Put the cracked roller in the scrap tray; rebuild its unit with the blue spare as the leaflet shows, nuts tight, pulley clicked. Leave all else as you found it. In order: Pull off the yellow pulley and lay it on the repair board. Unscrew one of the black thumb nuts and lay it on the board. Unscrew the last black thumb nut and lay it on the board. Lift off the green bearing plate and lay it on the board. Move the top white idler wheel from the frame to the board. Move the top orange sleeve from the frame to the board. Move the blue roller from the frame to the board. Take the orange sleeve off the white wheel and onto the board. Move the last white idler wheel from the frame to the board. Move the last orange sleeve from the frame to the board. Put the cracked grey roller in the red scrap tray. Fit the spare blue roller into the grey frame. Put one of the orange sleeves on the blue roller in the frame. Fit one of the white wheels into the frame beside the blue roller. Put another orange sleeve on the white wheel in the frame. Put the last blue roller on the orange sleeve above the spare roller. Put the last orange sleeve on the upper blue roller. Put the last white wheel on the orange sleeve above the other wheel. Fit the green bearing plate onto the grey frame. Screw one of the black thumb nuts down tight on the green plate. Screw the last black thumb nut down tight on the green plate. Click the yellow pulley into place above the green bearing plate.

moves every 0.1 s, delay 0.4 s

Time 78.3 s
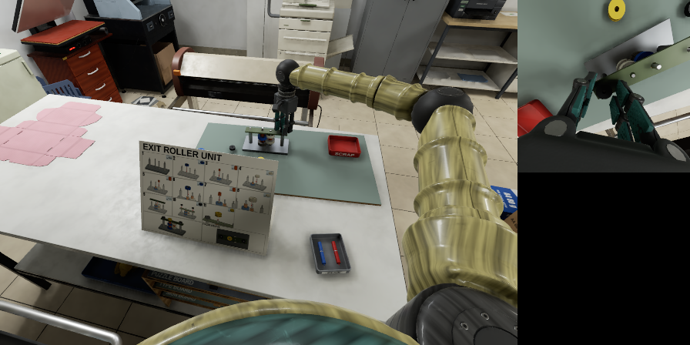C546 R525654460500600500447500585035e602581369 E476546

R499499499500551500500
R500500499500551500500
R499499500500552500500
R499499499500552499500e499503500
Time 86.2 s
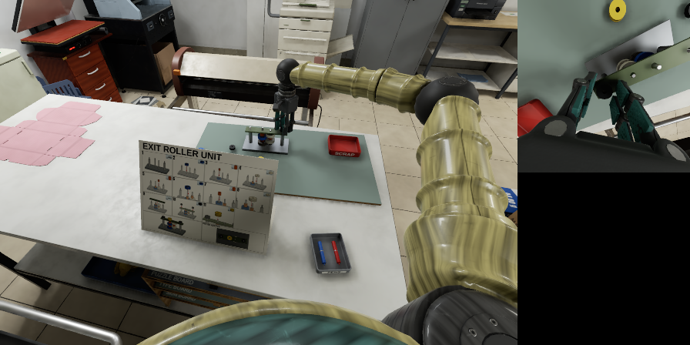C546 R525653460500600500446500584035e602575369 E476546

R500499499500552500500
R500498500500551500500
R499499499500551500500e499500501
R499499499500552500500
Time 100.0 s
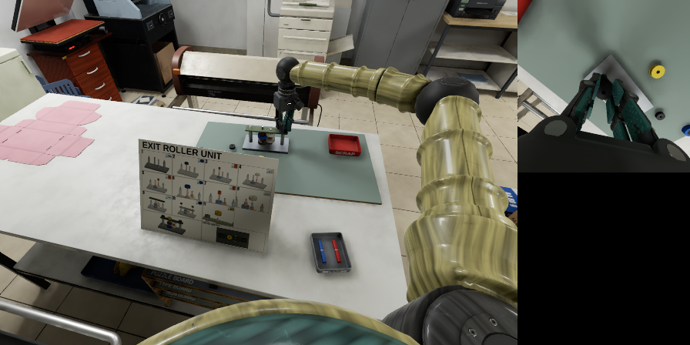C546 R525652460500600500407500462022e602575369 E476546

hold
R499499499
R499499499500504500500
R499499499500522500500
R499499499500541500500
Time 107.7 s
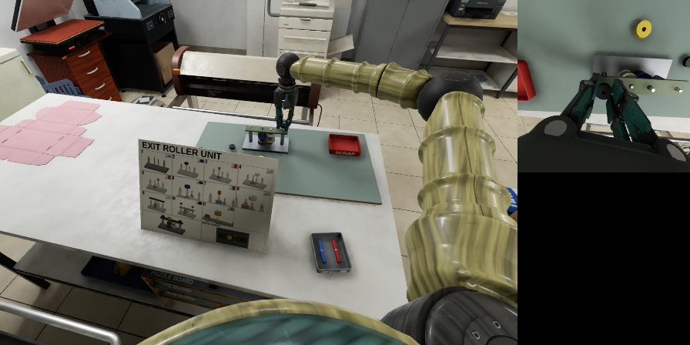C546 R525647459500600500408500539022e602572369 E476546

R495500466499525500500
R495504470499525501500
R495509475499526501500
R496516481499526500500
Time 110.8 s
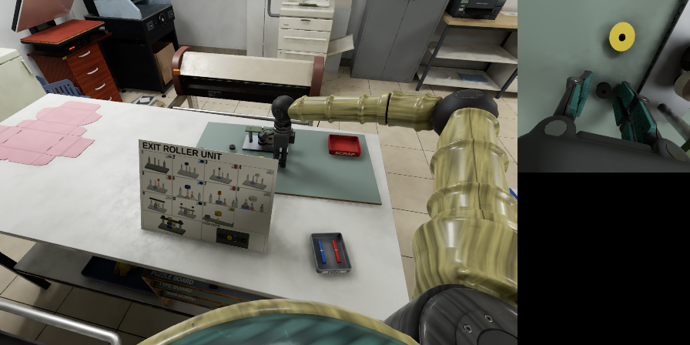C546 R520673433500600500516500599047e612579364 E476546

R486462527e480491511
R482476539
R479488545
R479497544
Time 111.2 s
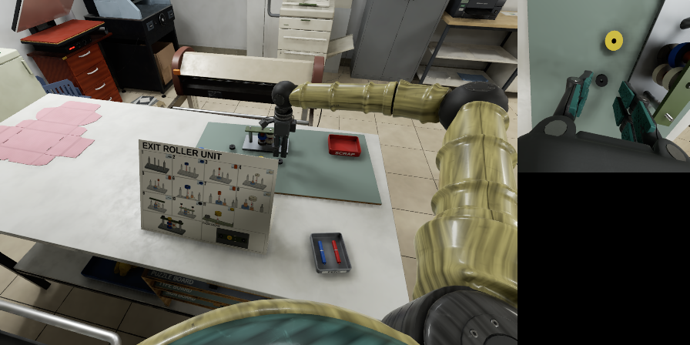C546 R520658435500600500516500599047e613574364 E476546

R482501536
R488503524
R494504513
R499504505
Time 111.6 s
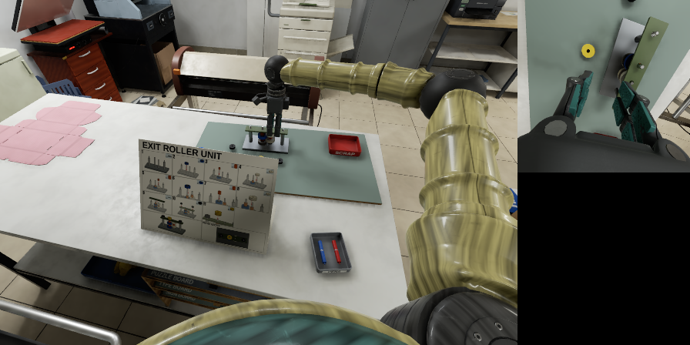C546 R513646451500600499516501599047e600570370 E476546

R500503500
R499501499
R499500499
hold
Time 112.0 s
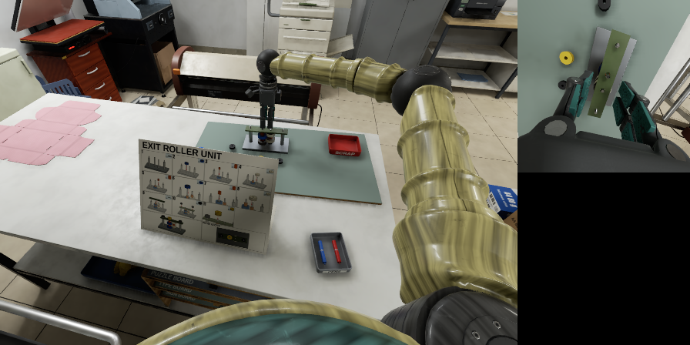C546 R508647462500600499516501599047e588571375 E476546

hold
hold
hold
R500499499
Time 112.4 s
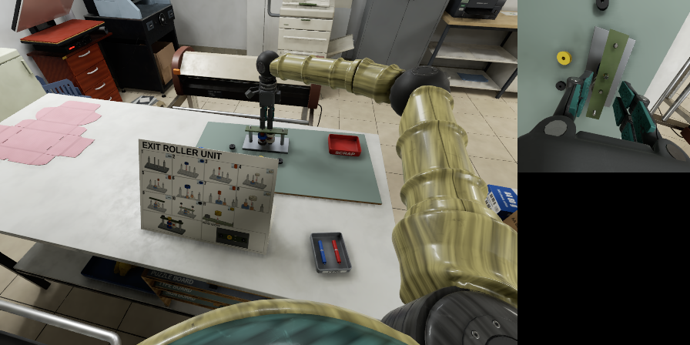C546 R508648463500600500516500599047e588571375 E476546

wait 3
R499509499
R499517499
R499517499
R499512499
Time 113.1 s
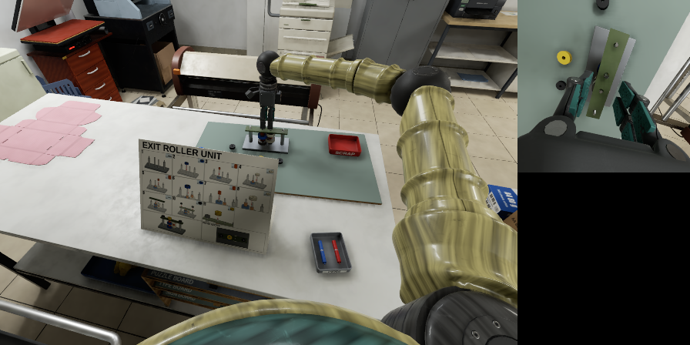C546 R508647463500600500516500599047e588571375 E476546

R500506499
R500501499
hold
hold
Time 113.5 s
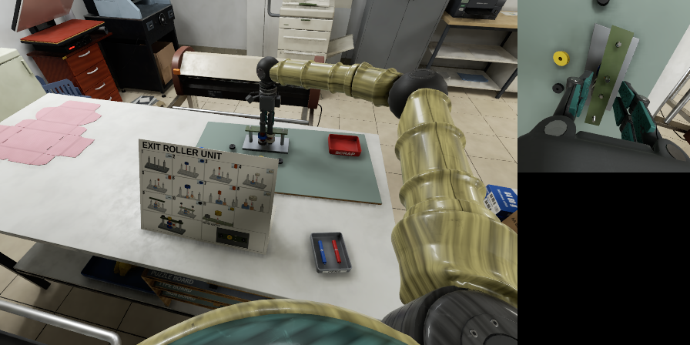C546 R508653462500600500516500599047e588573375 E476546

R499499500500500500460
R499499500500500500460
R499499499501500500460
R500500499501500500469
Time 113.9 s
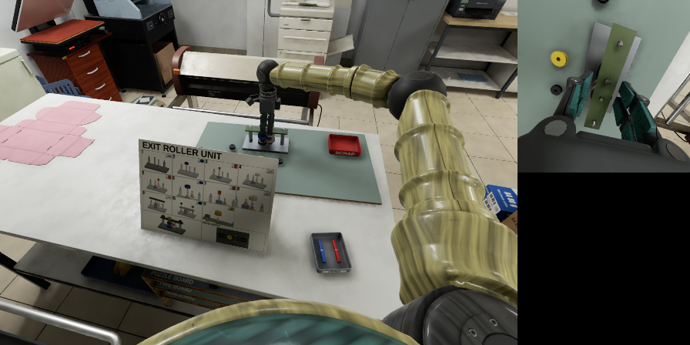C546 R508655462500600500516500599047e588574375 E476546

R500499499
R500495499
R499489500
R499484500
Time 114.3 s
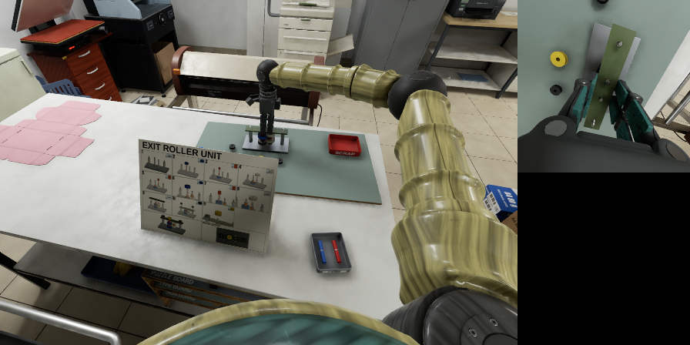C546 R508655462500600500516500599032e588574375 E476546

R499481496
R497481483
R494484468
R493491456
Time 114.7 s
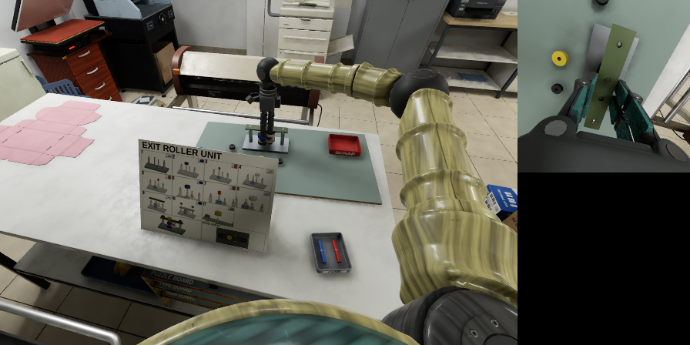C546 R508652462500600500516500599032e588573375 E476546

R492496451
R492500449
R492501450e518502492
R491504450
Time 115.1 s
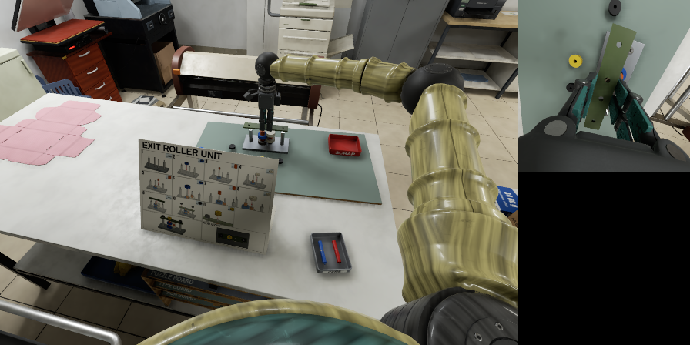C546 R506645453500600501516499599032e593569373 E476546

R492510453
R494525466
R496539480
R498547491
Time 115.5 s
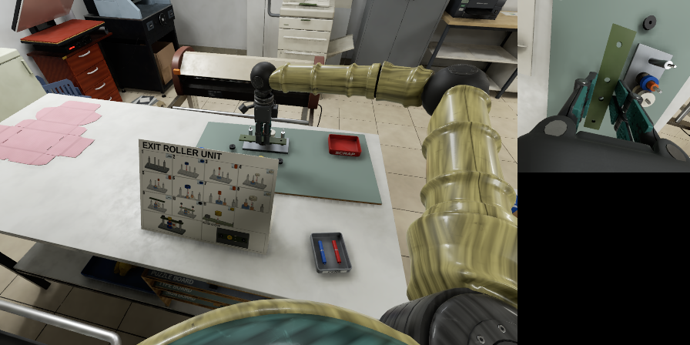C546 R503645432500600501516499599032e603568369 E476546

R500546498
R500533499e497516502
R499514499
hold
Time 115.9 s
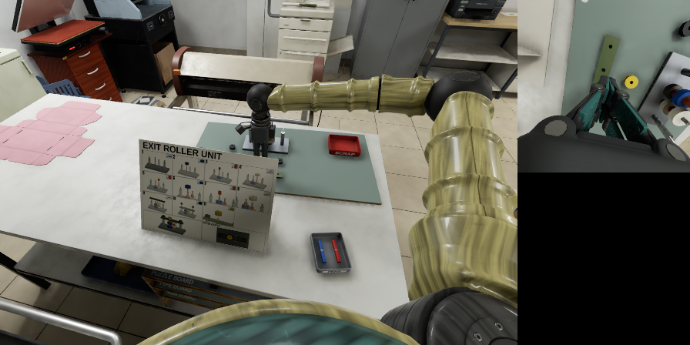C546 R500658419500600501516499599000e605571368 E476546

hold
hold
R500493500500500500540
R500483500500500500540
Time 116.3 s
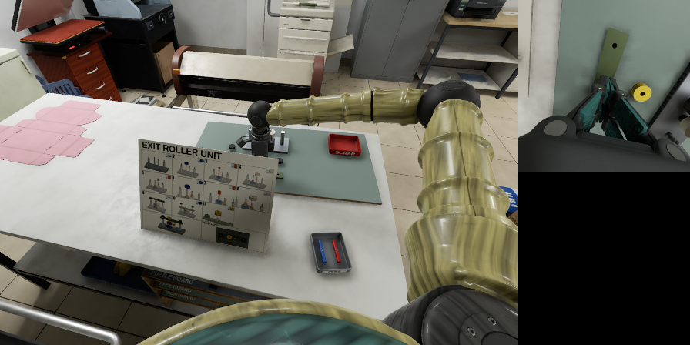C546 R500669419500600500516500599000e604577369 E476546

R500470503500500500540
R502461508500500500533
R505460519
R508466531
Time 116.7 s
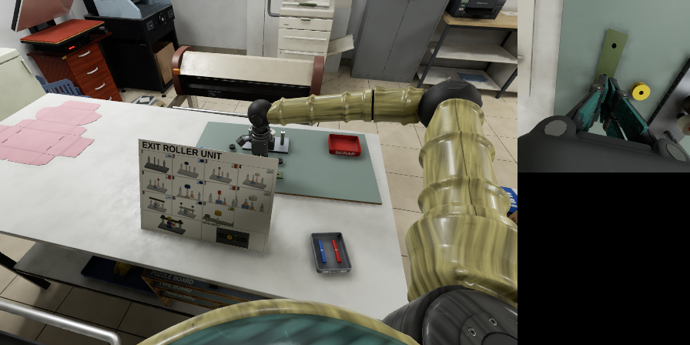C546 R500667419500600500516500599010e604576368 E476546

R510477541
R511487546
R512494548
R512498548
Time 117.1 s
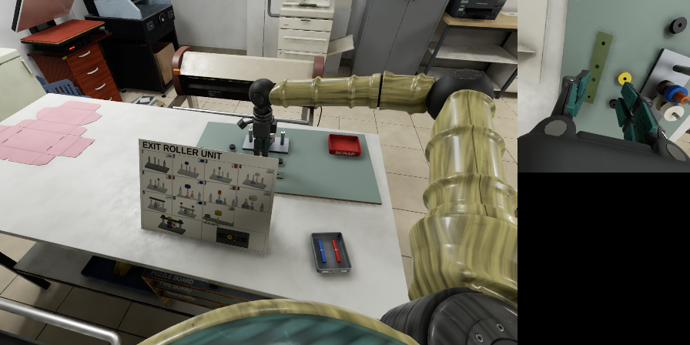C546 R502651425500600501516499599055e605570368 E476546

R511500546
R509500541
R506502529
R504504516
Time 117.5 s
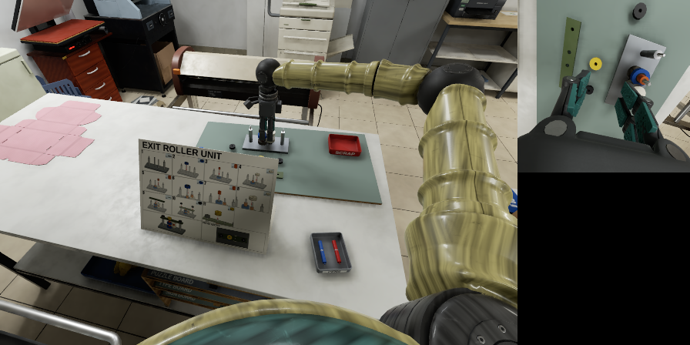C546 R508646445500600499516501599054e600568370 E476546

R502504506
R499503501
hold
hold
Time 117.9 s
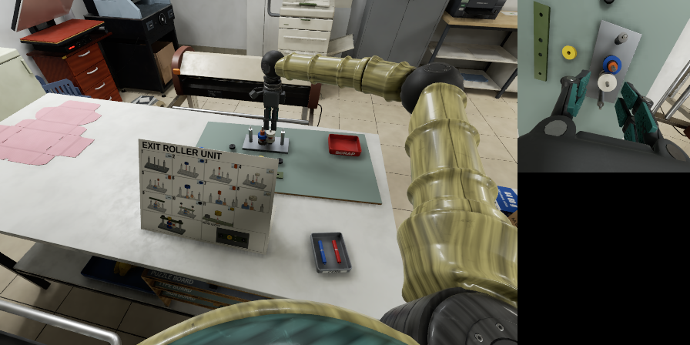C546 R512647460500600499516501599054e593569373 E476546

hold
R500499499
hold
hold
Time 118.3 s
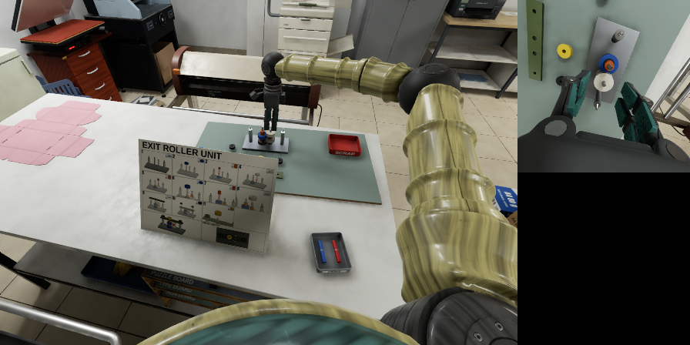C546 R512648462500600500516500599054e592570374 E476546

R499508499
R499516499
R500520499
R500519500
R500515499
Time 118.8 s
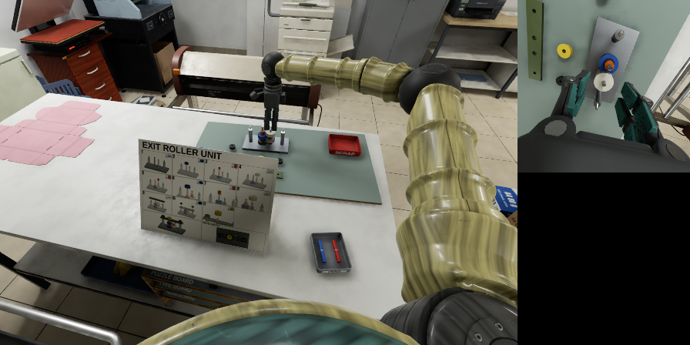C546 R512648462500600500516500599054e592570374 E476546

R499509499
R499504499500500500500
hold
hold
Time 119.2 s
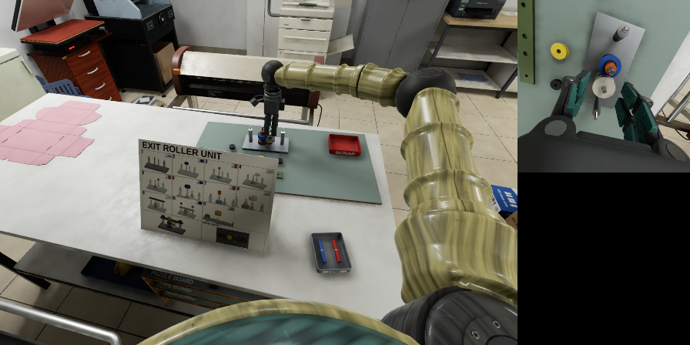C546 R512656462500600500516500599054e591573374 E476546

R500500500500500500460
R500500500500500500460
R499499499500500500460
R499499499500500500462
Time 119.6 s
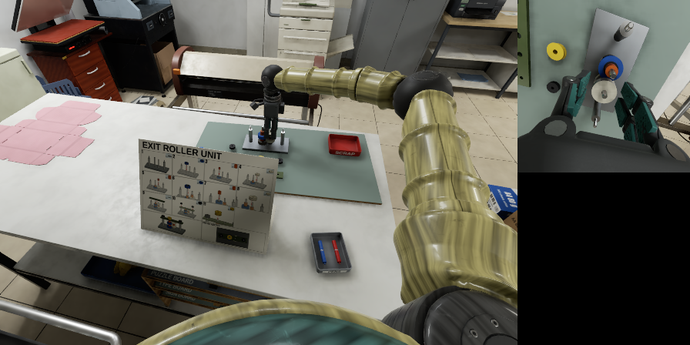C546 R512659461500600500516500599055e590574374 E476546

R500498499
R500491499
R499483499
R499474499
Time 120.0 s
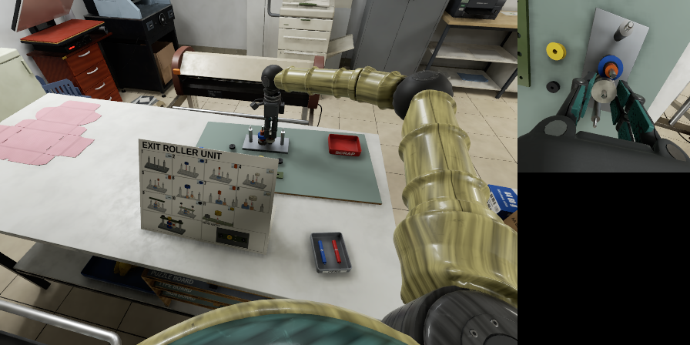C546 R512659462500600500516500599036e590574374 E476546

R497470498
R487475488
R476483477
R468492469
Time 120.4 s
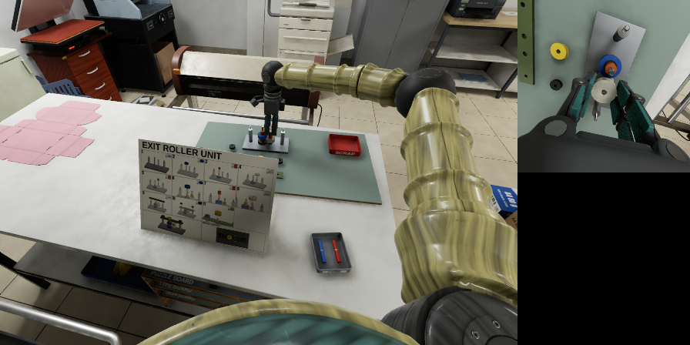C546 R512654461500600500516500599036e591572374 E476546

R464497466
R463503465e490500504
R466509467e490504504
R475525476e491511504
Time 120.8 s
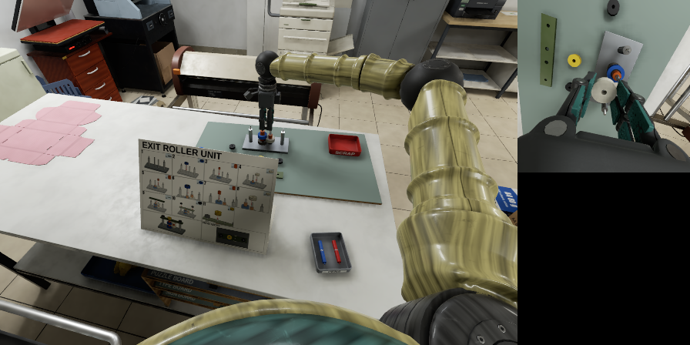C546 R505645455500600500516500599036e592567373 E476546

R485539486
R493546494
R498545498
R500536499
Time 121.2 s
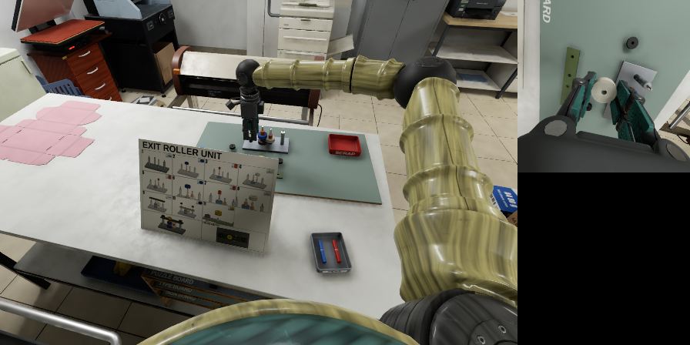C546 R490648441500600500516500599036e588566375 E476546

R500525499
R499517499
R499511499
R500506500
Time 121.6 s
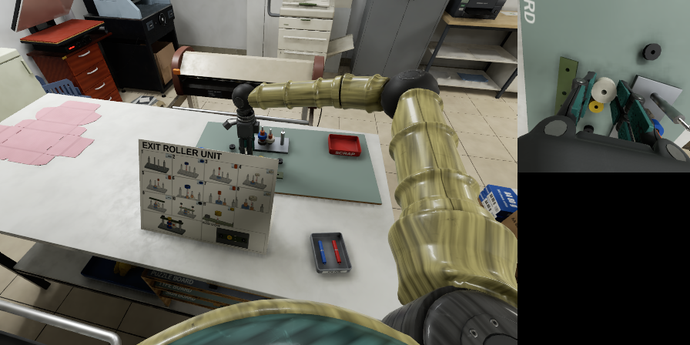C546 R487667439500600499516500599036e584574376 E476546

hold
hold
R500501500500500500514
hold
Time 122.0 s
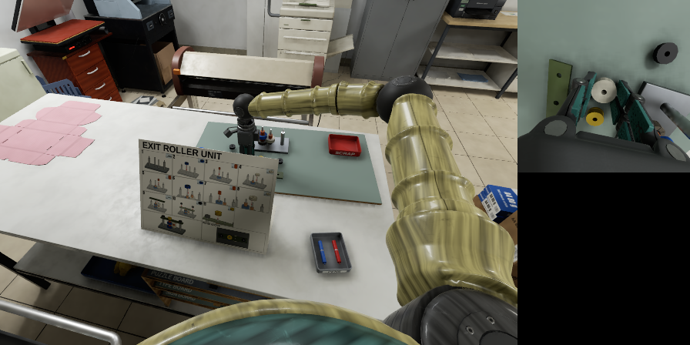C546 R487674439500600500516500599036e583578377 E476546

R500500500
hold
R500495499
R499489499
R500477500
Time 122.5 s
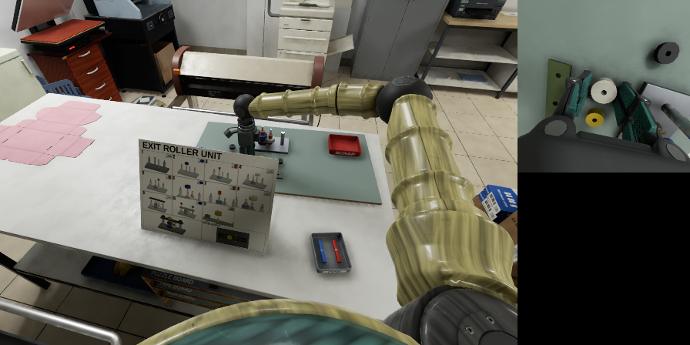C546 R487675439500600500516500599051e583578377 E476546

R501464502
R504454506e508485497
R507452512
R513460522
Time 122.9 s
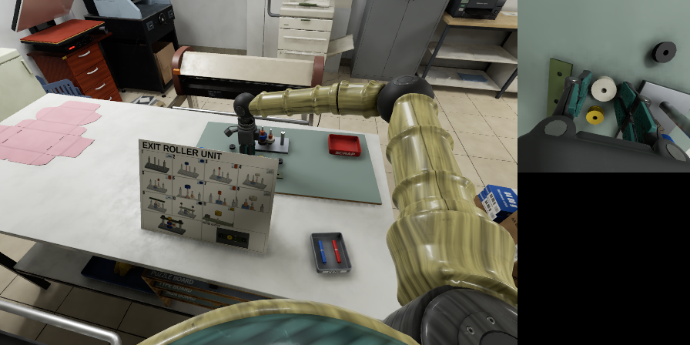C546 R487672439500600500516500599051e583577377 E476546

R520473532
R525486538500500499500
R525495539
R520500532
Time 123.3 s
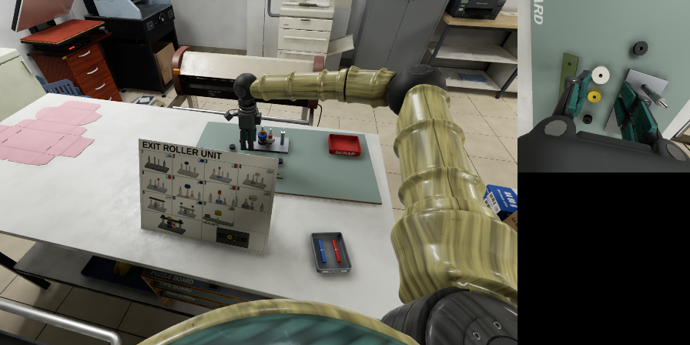C546 R489654442499600500516500599051e586570376 E476546

R513503521
R506504510
R502503503
R500502500
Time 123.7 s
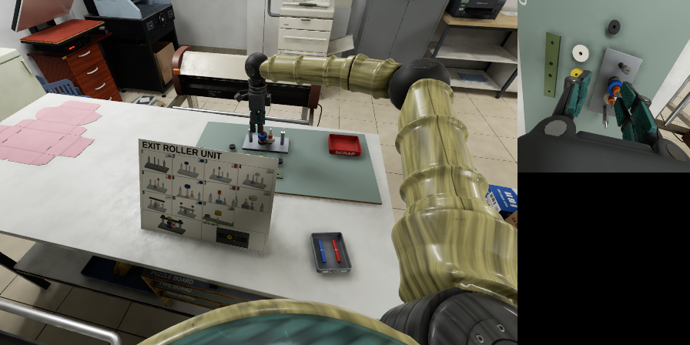C546 R499646457500600499516501599051e585568376 E476546

hold
hold
hold
R499508499
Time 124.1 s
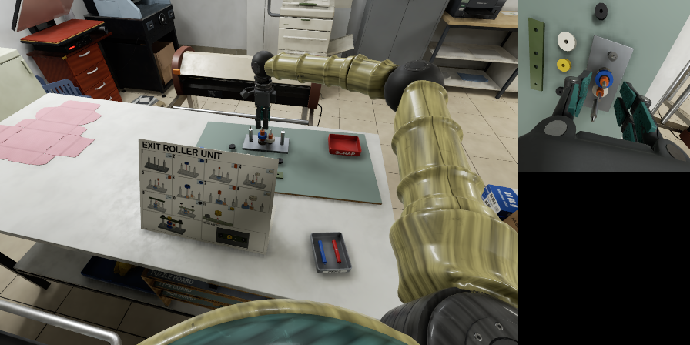C546 R503648463500600500516500599051e584569376 E476546

R499517500
R499521500
R499520500
R499516499
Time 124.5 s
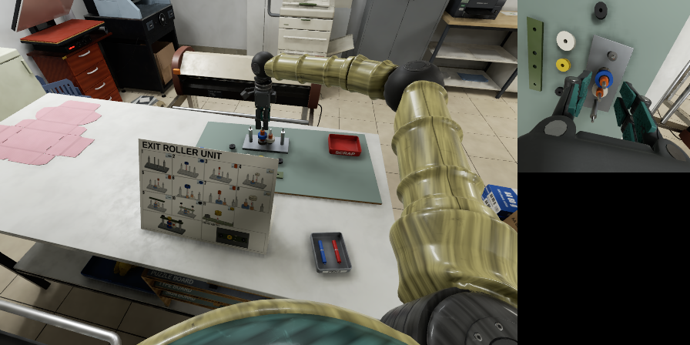C546 R503648463500600500516500599051e584569376 E476546

R500509499
R500504499
hold
hold
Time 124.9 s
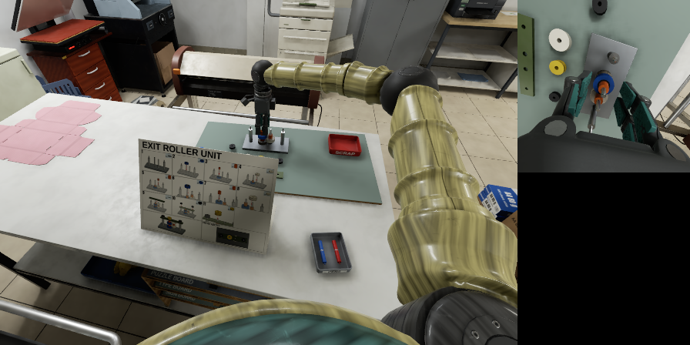C546 R503657463500600500516500599051e583572377 E476546

hold
R499499499500500500460
R499499499500500500460
R499499500500500500460
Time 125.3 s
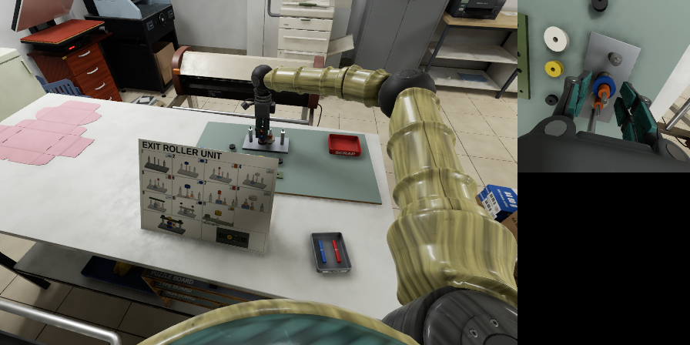C546 R503659463500600500516500599051e583574377 E476546

R500499500500500500473
R500500499
hold
R499495499
R499487499
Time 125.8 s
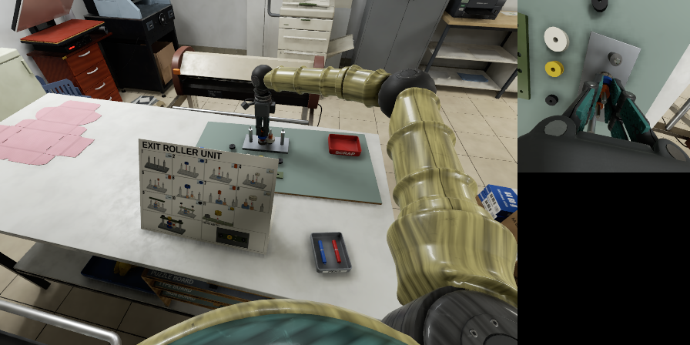C546 R503659463500600500516500599013e582574377 E476546

R499477499
R500469499
R492470493
R478479483
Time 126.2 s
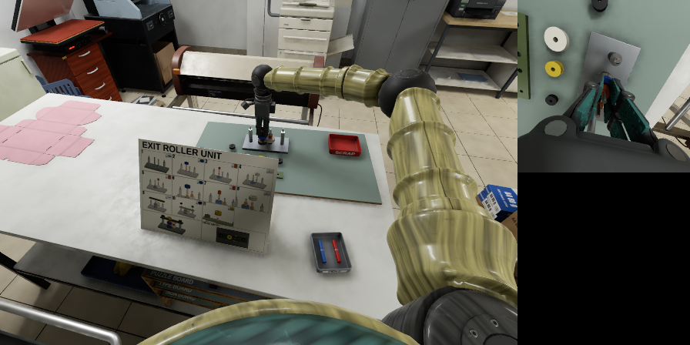C546 R503659463500600500516500599013e583573377 E476546

R466488474
R459495469
R457498467
R457501467e484500504
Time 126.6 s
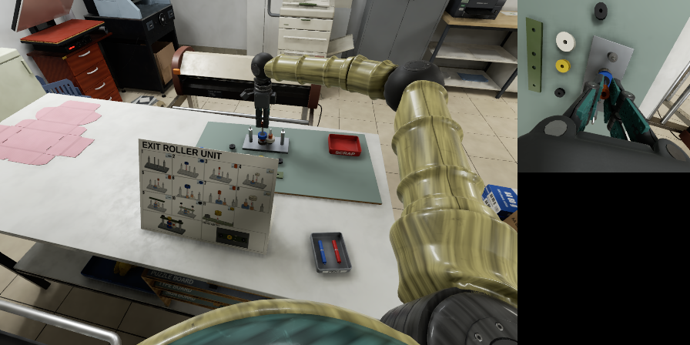C546 R502648462500600500516500599013e584568376 E476546

R462511471
R471528477
R482542486
R493549494
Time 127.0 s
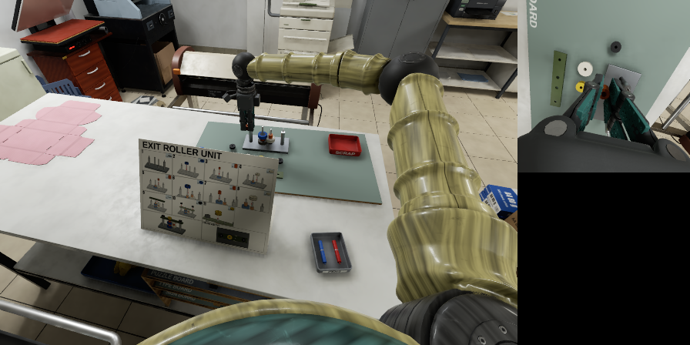C546 R485644450500600500516500599013e579565378 E476546

R498545499
R500536500
R500524500
R500516499
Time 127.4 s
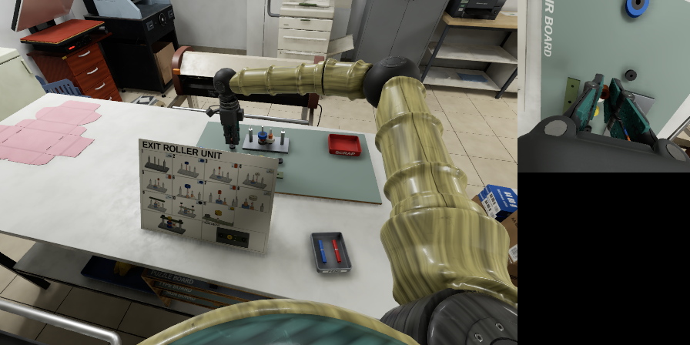C546 R473655440501600500516500599013e572569380 E476546

R500509499
hold
hold
R500501500500500500540
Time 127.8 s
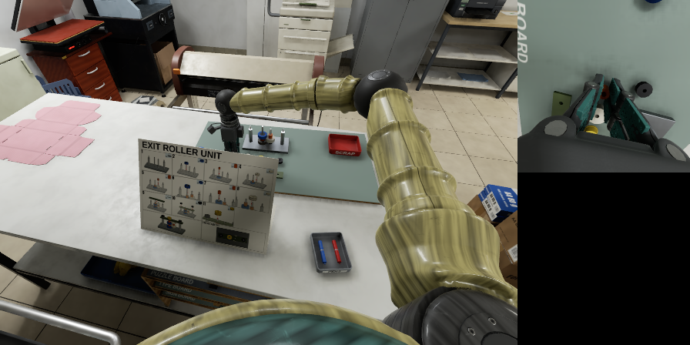C546 R472672440500600500516500599013e569576380 E476546

R500501500500500500540
R500501499500500500540
R499499499500500500524
hold
